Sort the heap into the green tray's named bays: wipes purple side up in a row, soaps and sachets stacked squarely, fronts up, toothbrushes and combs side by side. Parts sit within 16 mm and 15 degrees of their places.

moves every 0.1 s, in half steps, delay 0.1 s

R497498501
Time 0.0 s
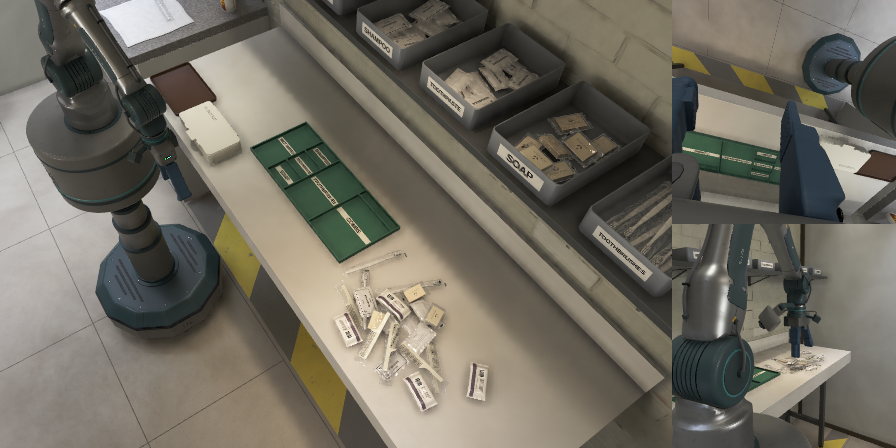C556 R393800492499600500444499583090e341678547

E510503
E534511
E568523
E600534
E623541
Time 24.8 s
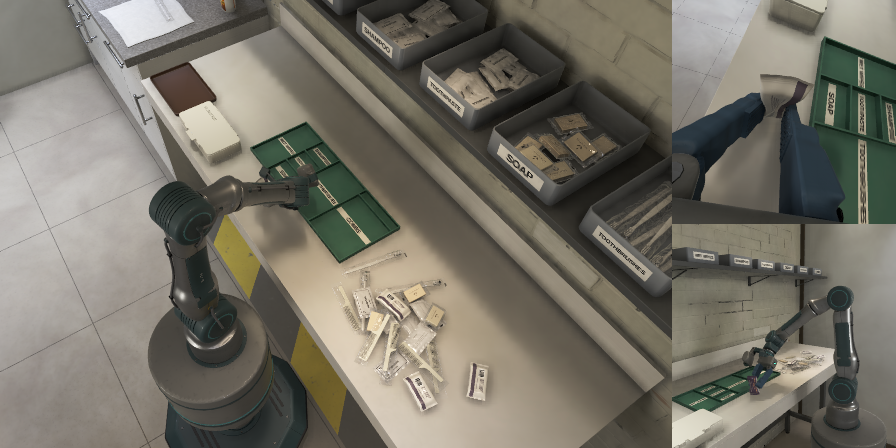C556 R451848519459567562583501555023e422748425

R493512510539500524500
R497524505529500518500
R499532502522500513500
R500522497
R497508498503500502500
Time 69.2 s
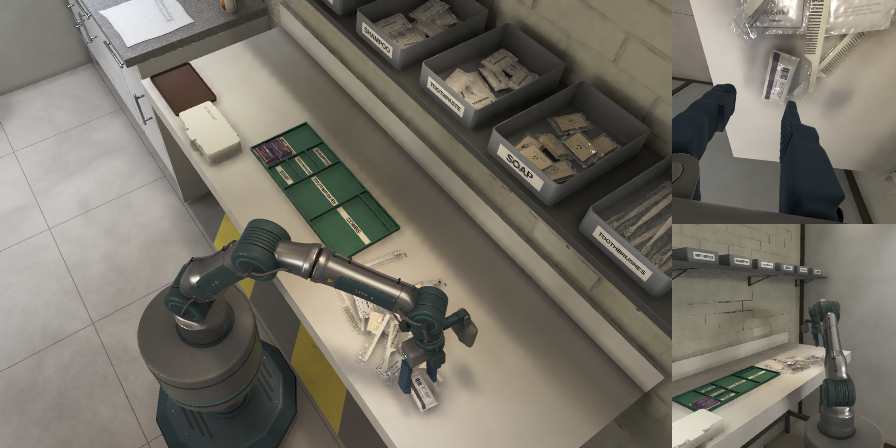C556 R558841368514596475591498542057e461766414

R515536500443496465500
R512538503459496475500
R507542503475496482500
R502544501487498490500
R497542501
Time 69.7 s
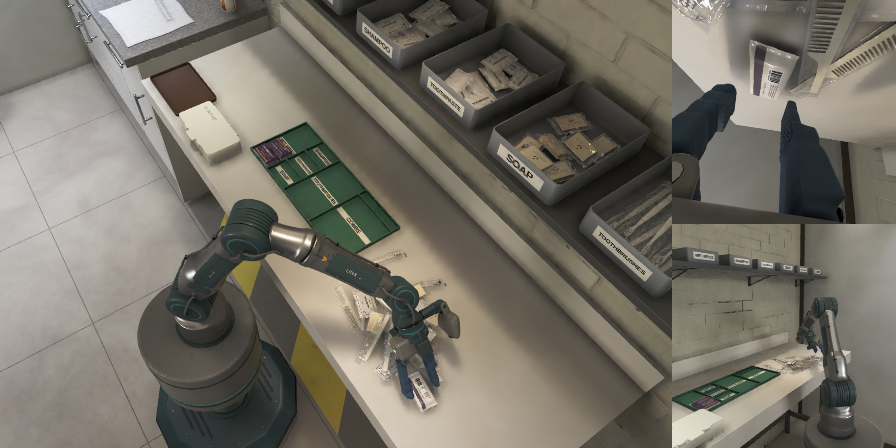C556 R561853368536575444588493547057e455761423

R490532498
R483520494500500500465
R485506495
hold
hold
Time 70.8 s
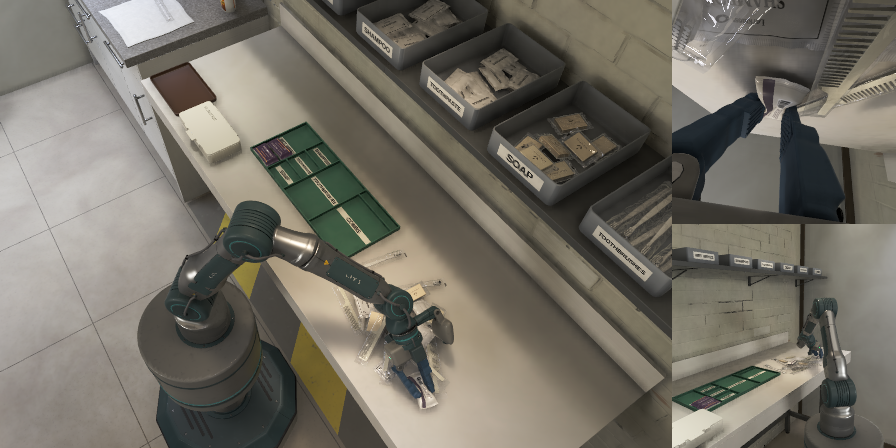C556 R559859368536574443588493547023e456762423

R485410519527506523497
R469418543530504525496
R450446572527502519509
R433476592523500513500
R423494603519498511500
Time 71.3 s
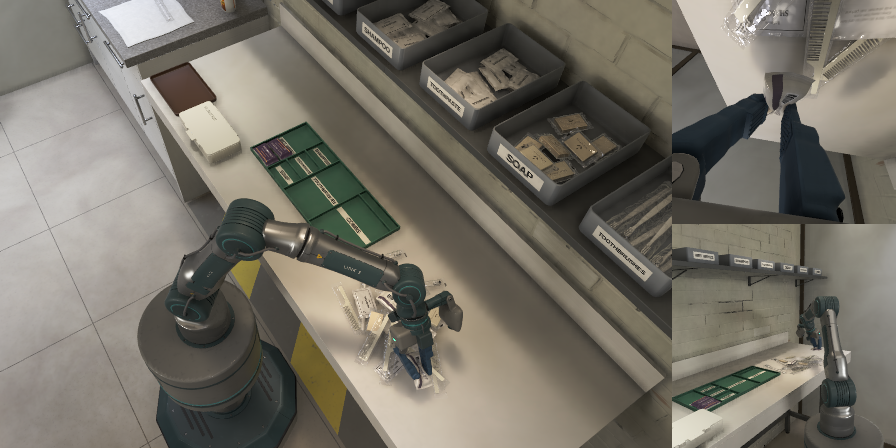C556 R554842375520589458590500543023e451759423

R425498604520496509500
R426500604520496509500
R423498603520498510500
R423498605519498512500
R424498603519498512500
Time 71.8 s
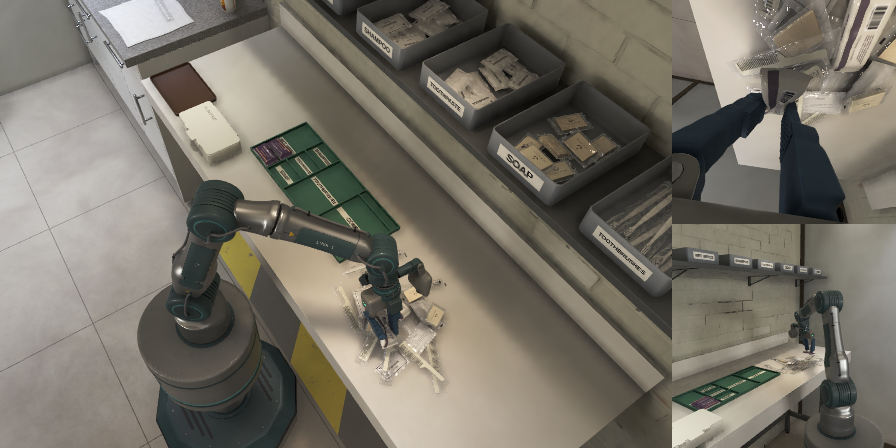C556 R535841402514596474589500545023e436752430

R425500603520498510500
R422500604520498510500
R421498603520498510500
R423498604521498511500
R425500603521496511500
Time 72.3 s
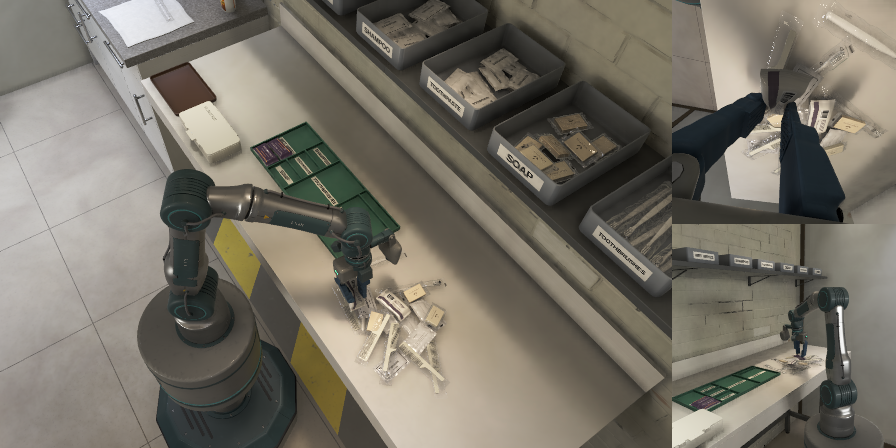C556 R516841428506599489588500547023e421749434

R424500604518496512500
R423500604518498512500
R424498604521498512500
R424498602521498512500
R424498602519498511500
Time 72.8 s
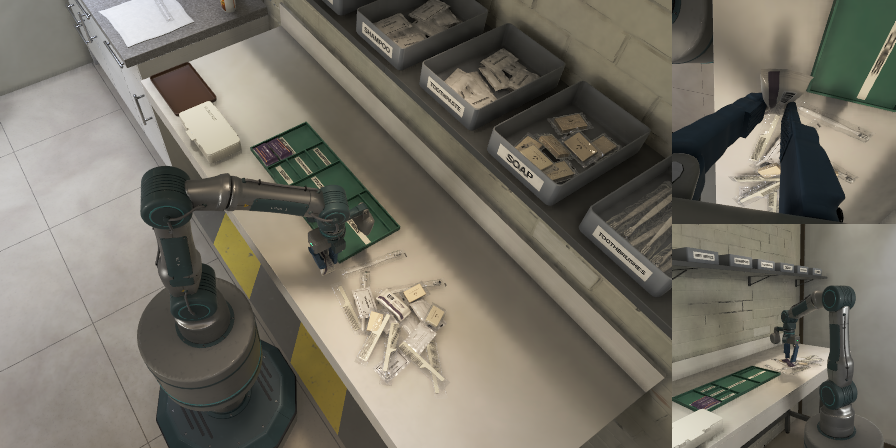C556 R497841455497600505587500549023e410748435

R424500604519496511500
R424500604521496512500
R424498601521498512500
R425498602519498511500
R424500601519498511500
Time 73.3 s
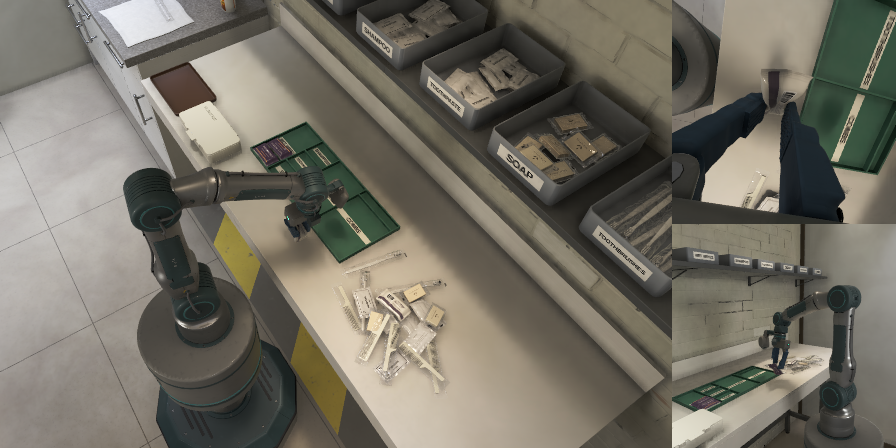C556 R478841482488597521586500551023e404748433

R426498602520498513500
R425498602520498513500
R425500601522498514500
R427506596532496520500
R436512585545498529500
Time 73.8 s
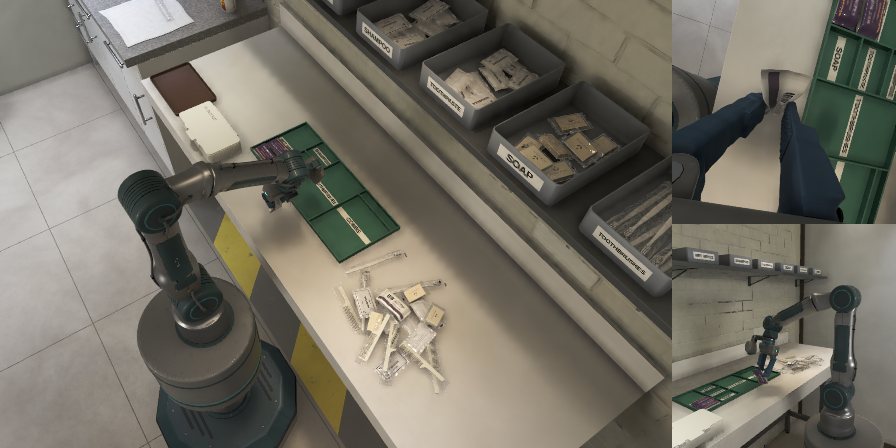C556 R459842509478591535585500553023e404748432

R459520555557498537500
R485526523563500539500
R501528506558502536500
R503530499546502529500
R499534497533500520500
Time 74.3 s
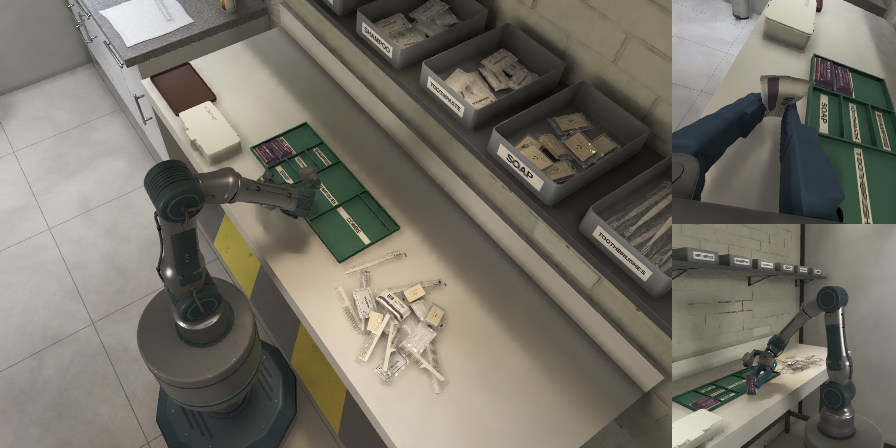C556 R450847521455556569584500555023e418749441

R498536499523500513500
R498524499511500508500
hold
R497500498
hold
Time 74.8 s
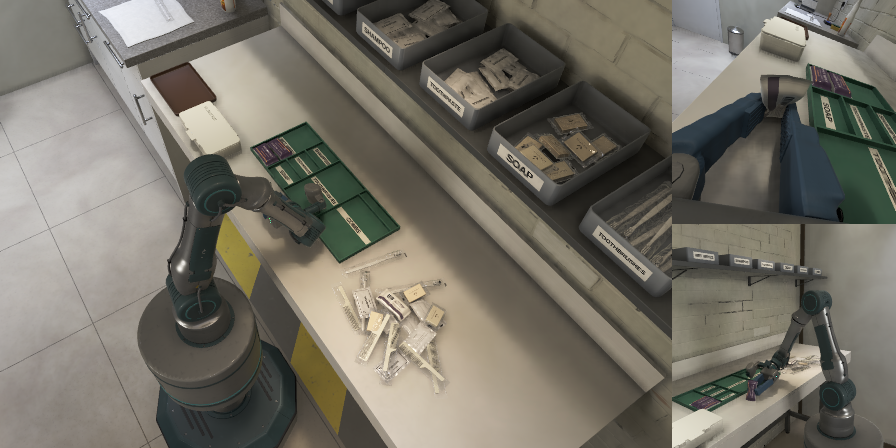C556 R451854521450537578584500554023e433752447

hold
R498498499
hold
R498498496
hold
hold
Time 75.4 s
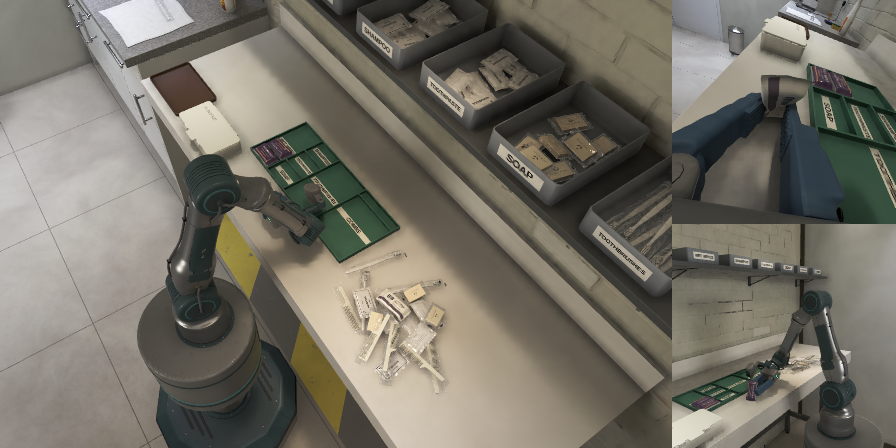C556 R451854521450538578584500554023e433752447

hold
R499498497500500500529
R502498494
R504498491
R504498491
hold
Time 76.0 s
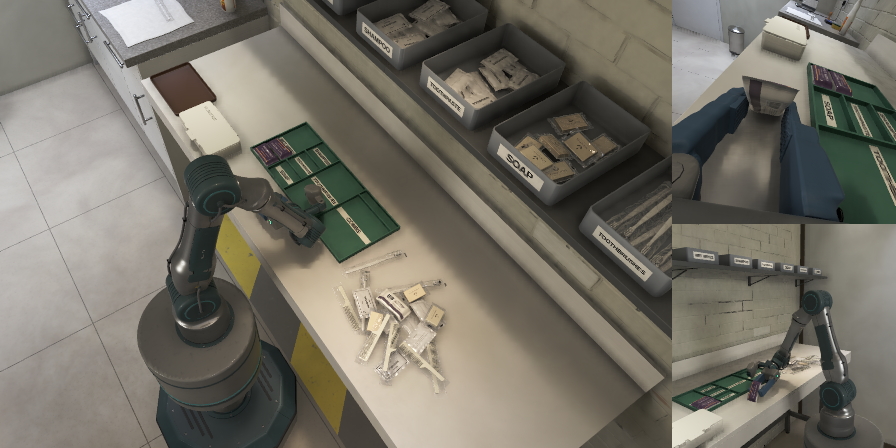C556 R451854520450538578584500554052e434752447

R499494497497500498500
R497472498484500489500
R496448495464500478500
R491444489449500465500
R488454482440500460500
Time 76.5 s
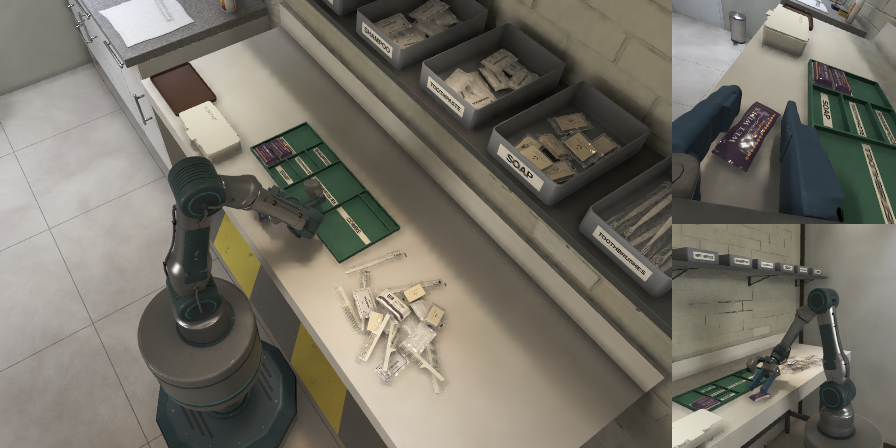C556 R451849519453550572584501554052e422749442

R486470478436500459500
R485480476434502458500
R486488474434502458500
R486488474437500458500
R488490478446500465500
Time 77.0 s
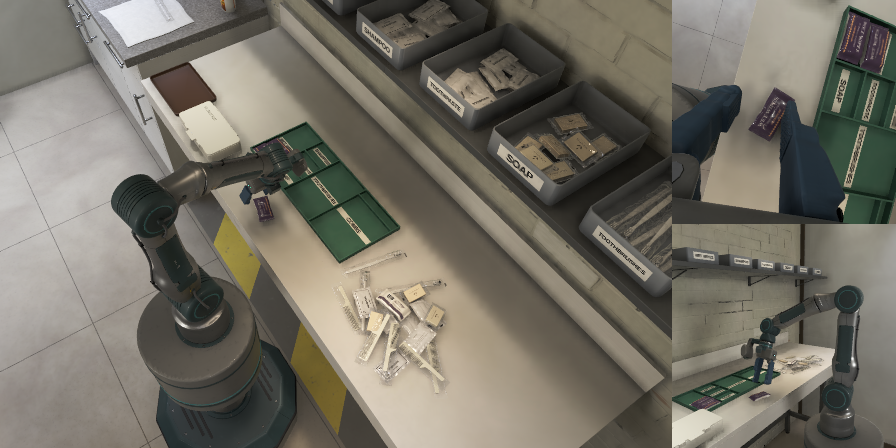C556 R448842514480593530584501554052e401748429

R490490482460502474500
R496494488477502485500
hold
hold
hold
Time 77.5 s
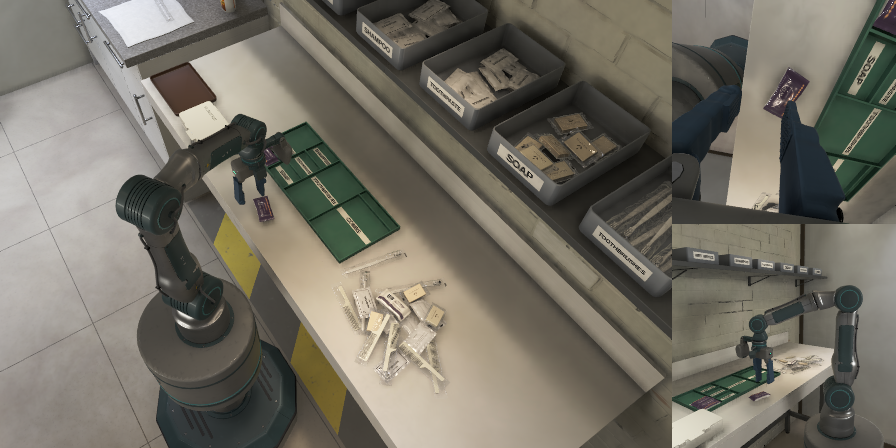C556 R447840511501600500584499554052e404748430

hold
hold
R513518501501516498500
R529540507503530495500
R537554508504536493500
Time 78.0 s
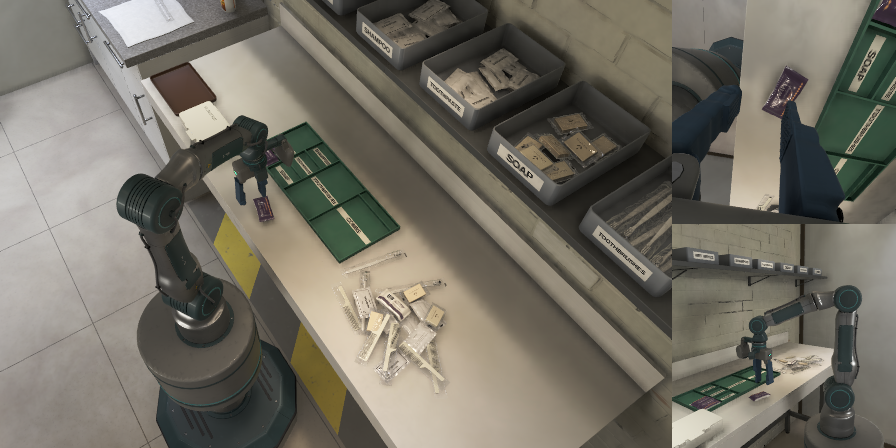C556 R449843511501600500588499548052e404748431

R532554507505532491500
R520550504503522493500
R508546501502512494500
R503542499
R501536498
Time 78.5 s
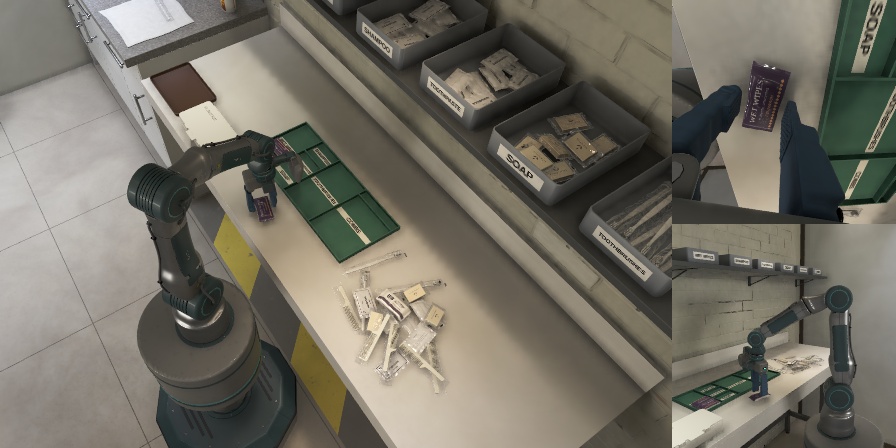C556 R455857513507600502596493529052e408748438

R499522498
R498506499500500500472
R494498498501500498500
R491498495501500496500
R489496495503500497500
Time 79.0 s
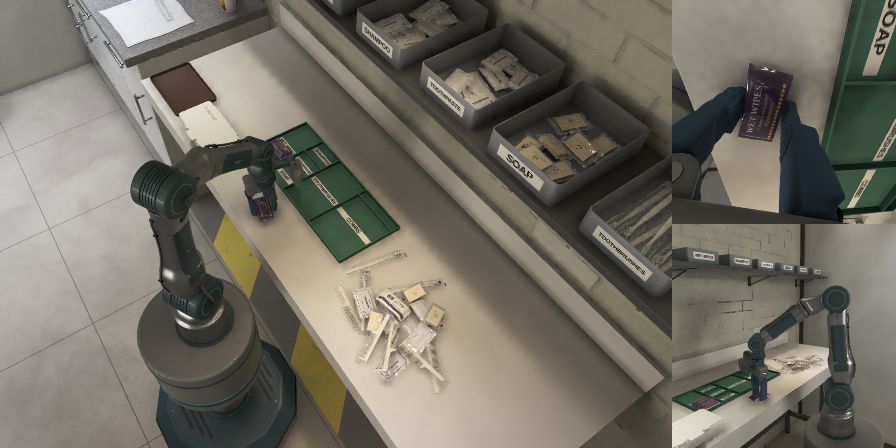C556 R454861513508600502595492529036e409748440

R489496495503500497500
hold
hold
hold
R499498498
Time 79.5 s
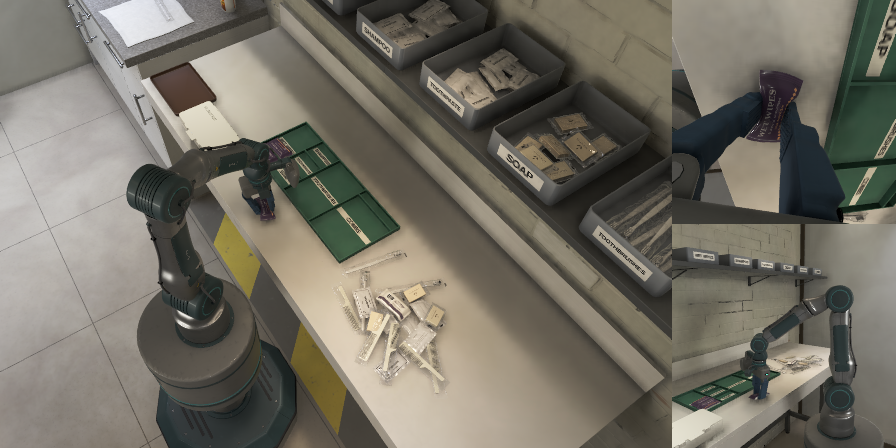C556 R453861512510599503595490529025e408748438

hold
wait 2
R499464498
R499432502
R508422530500496500500
R519438562498492499500
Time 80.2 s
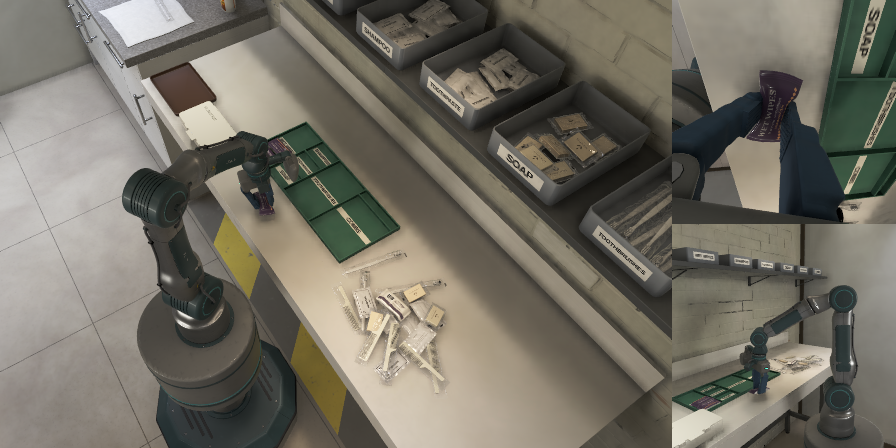C556 R453852513510599504595489529025e406748435

R531464596498488499500
R534486613500486500500
R536498619500486500500
R535500621500486500500
R534500620503486499500
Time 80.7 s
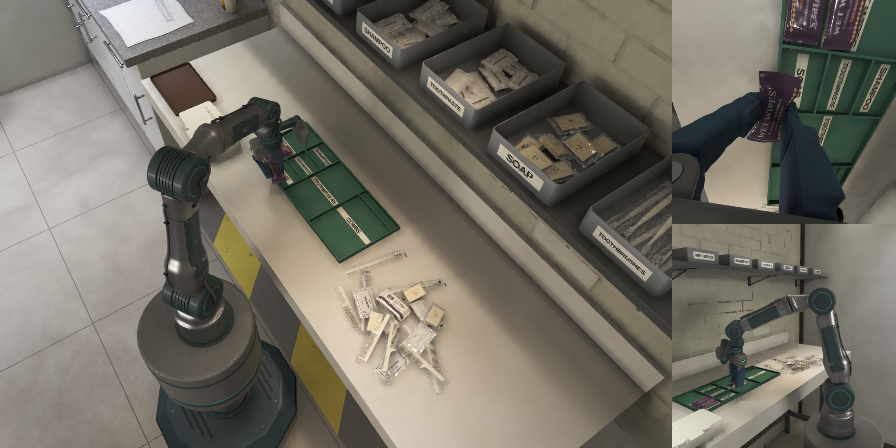C556 R461846539509600503592490539025e415750453

R536500621503486499500
R536498619503486499500
R537500617503488499500
R533504608503488499500
R528508594502488501500
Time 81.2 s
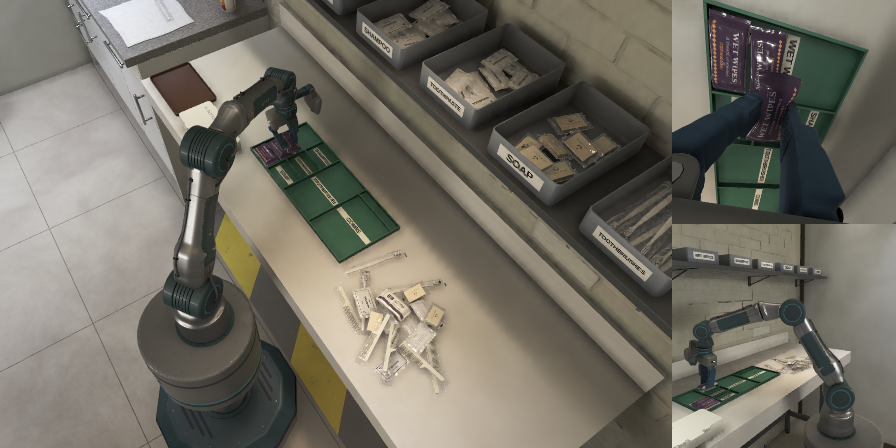C556 R470847571509600504586490549025e426761480

R518522564501492503500
R511534535501496503500
R504542512501498503500
R502542501498500503500
R499526497
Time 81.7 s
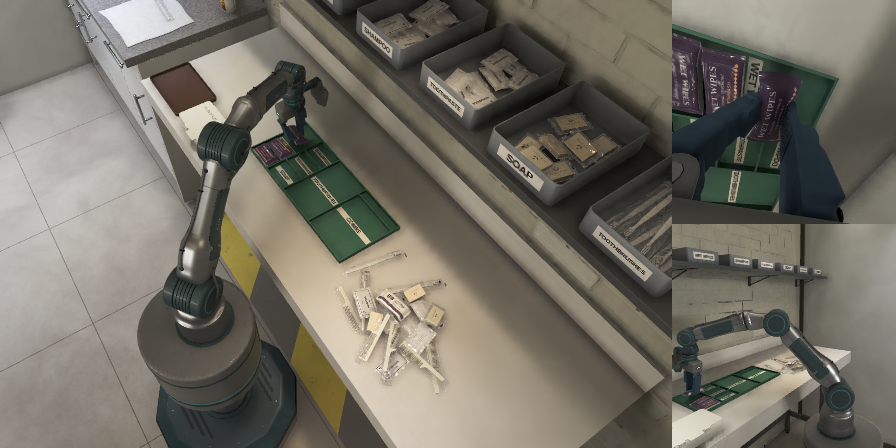C556 R474855583506600503584493554025e432772494

R499508497
R498496496503500499500
hold
hold
hold
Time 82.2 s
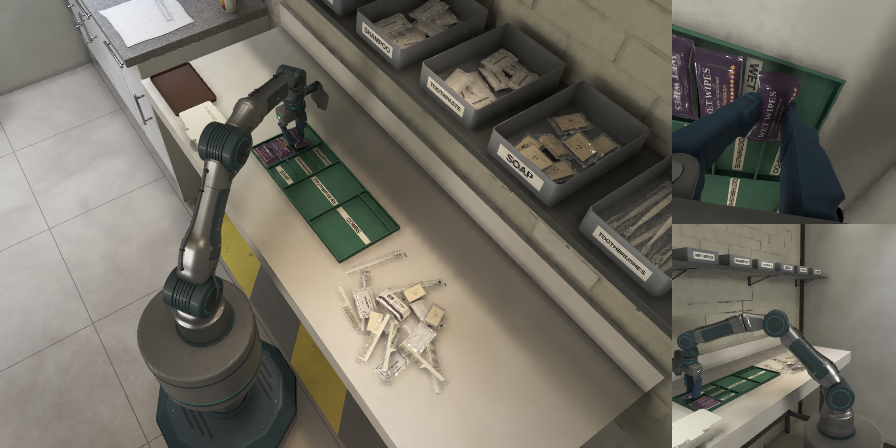C556 R474857583505600503584494554025e433772495

hold
R501496498498500503519
R503496499495500508500
R504498500493500510500
R504496500495500508500
R504496500495500508500
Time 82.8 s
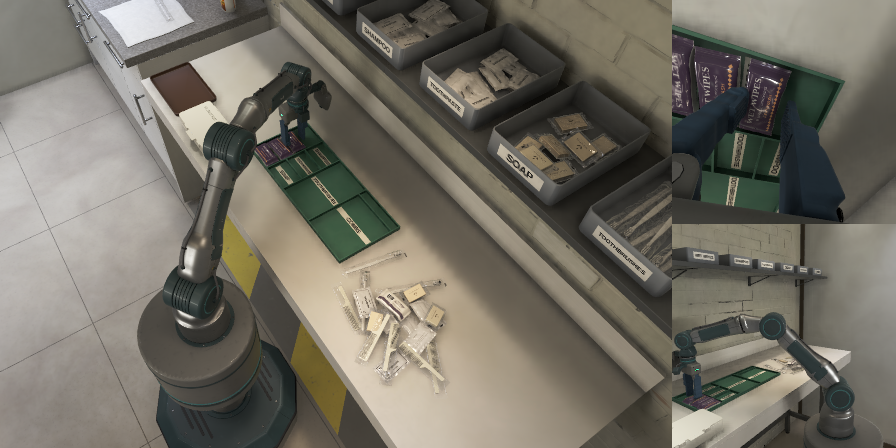C556 R475858583500600500584500554044e435775497

R504496498495500508500
hold
R499492497
R497472498504500498500
R495450497504500493500
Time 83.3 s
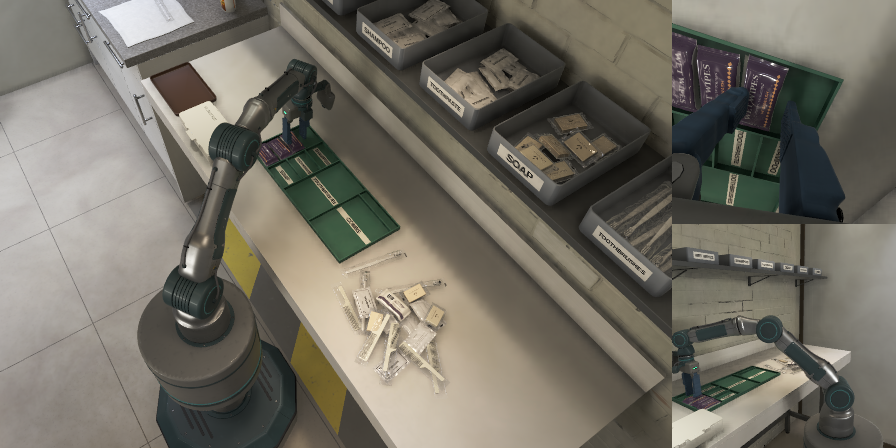C556 R475857584496600497584505554044e437779500

R483432486504500493500
R473426480503500495500
R470432476
R472446477
R483470486
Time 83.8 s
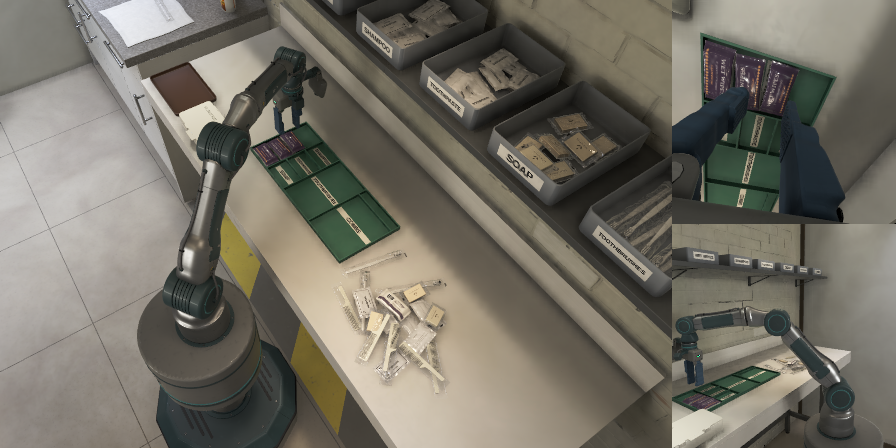C556 R470840580500600500584500554044e432771494

hold
R499498497
hold
hold
hold
R509496463500506500500
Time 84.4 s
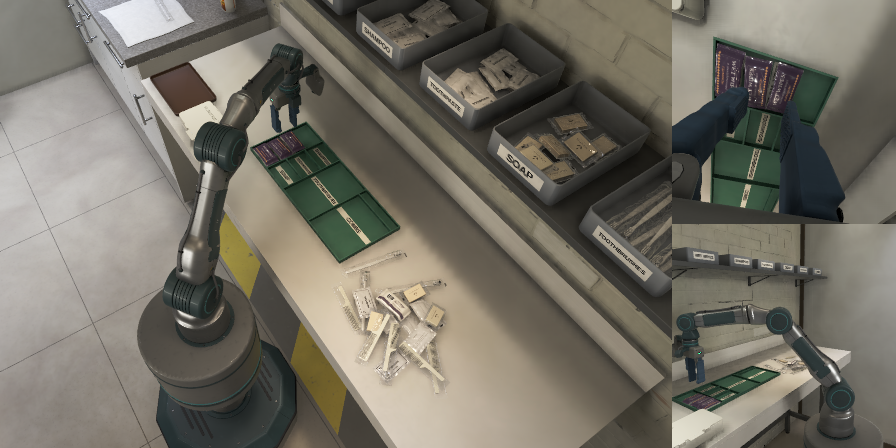C556 R469838579500600500584500554044e431769492

R521496428500512500500
R532492393502518501500
R536494380500520500500
R539496373500522500500
R538496374498522499500
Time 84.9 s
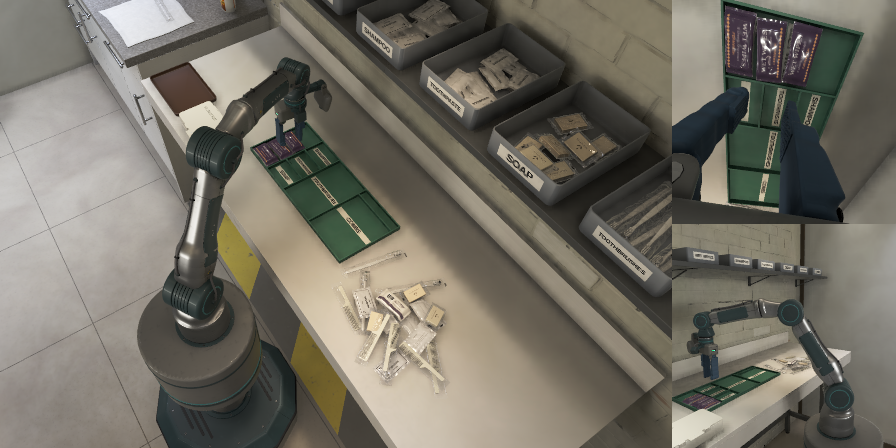C556 R475838560499600500590500544044e429760477

R539496373498522499500
R539496374498522499500
R539494372498522499500
R539494372498522499500
R540496372498522499500
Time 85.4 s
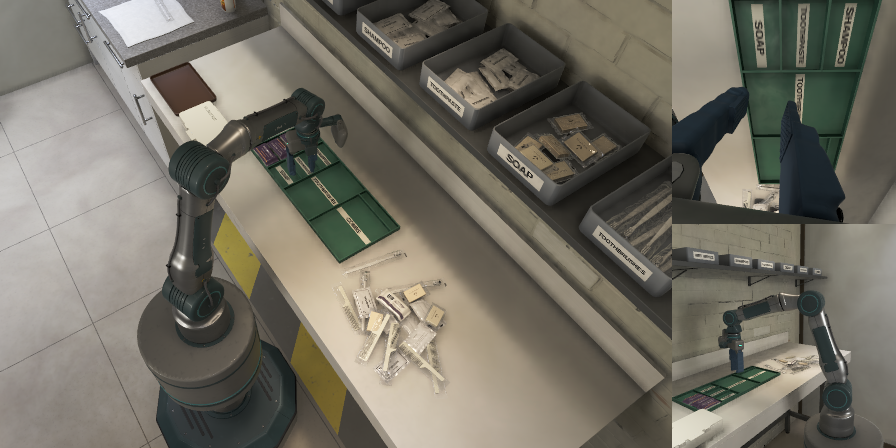C556 R485837528499600501597500525044e425752456

R540496374498524500500
R539496373498524498500
R539496372498522498500
R539494373496522500500
R540494374496522500500
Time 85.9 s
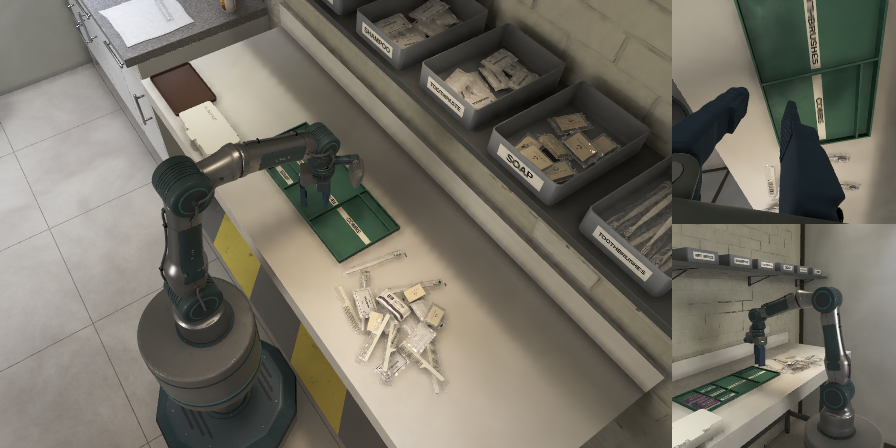C556 R495837495500600502600500504044e418749442

R539496372498522500500
R538496371498522498500
R539496373496522498500
R540494375496522498500
R541494372498522498500
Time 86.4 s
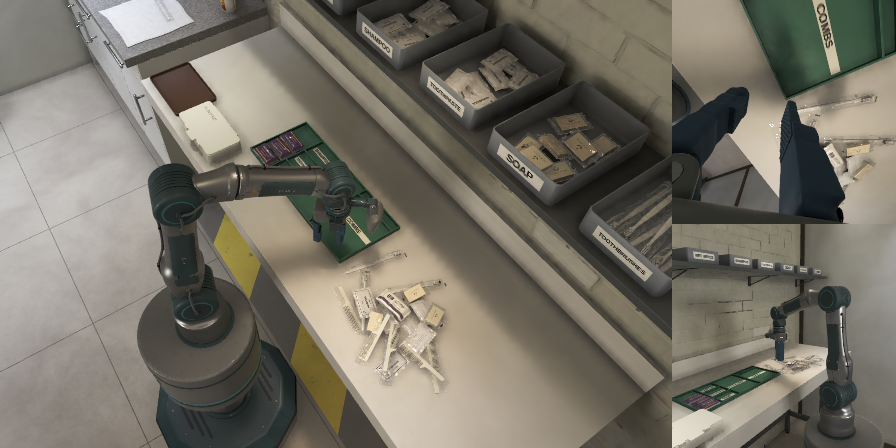C556 R505836462500600501599501484044e416748437

R540496372498522498500
R540496373496522501500
R540496375496522501500
R539496374497522499500
R537496375497522499500
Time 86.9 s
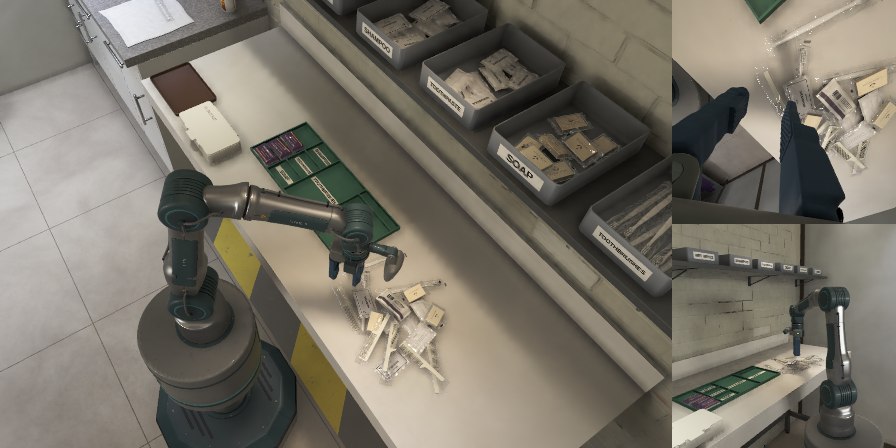C556 R515836430499600501594501465044e423749433

R532494394497520499500
R525496420497514499500
R512496458
R506496486497502499500
hold
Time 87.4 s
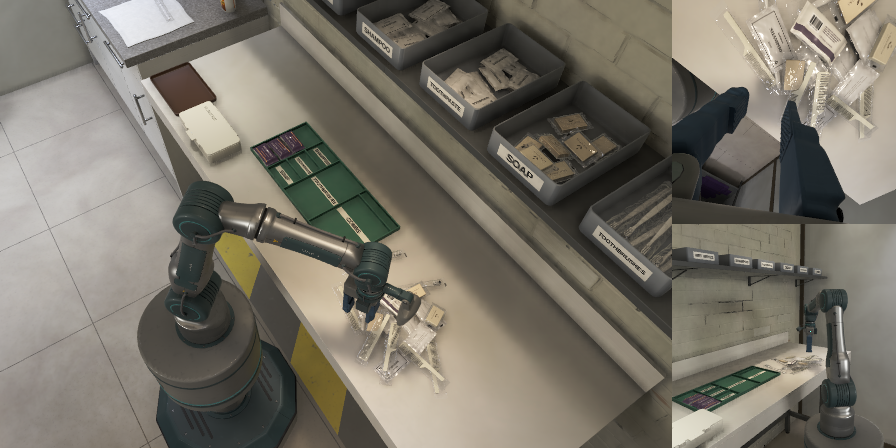C556 R522835406500600502588501452044e431751428

R498498501497500499500
R497498499
R498502496499500498496
R507526480498502496500
R515556465496504493500
